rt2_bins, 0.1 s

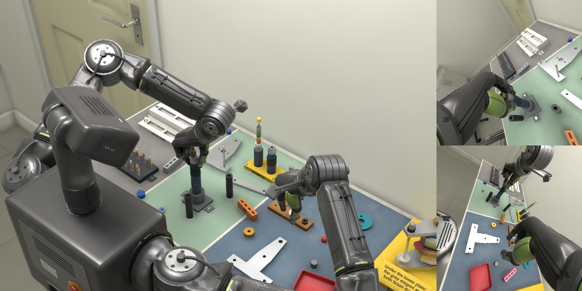R 373 -230 1006, 0 0 -100, 46 89 0, 15, tips 15 25 125, 15 68 126, 6 43 74, -10 40 66, -21 39 60. L 432 97 947, -1 0 -100, -7 -100 0, 13, tips 15 -33 124, 24 -59 125, 6 -62 125, -10 -43 56, -22 -42 51. Base. Camera -405 -712 1926, 59 51 -62, 63 -77 -3

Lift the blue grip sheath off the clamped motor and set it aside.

0 128 128 128 128 128 128 213 128 128 128 128 128 128 128 128 128 128 128 128 128 128 128 128 128 129 128 128 128 255 128 128 128 128 128 128 128 128 128 128 128 128 128 128 128 128 128 128
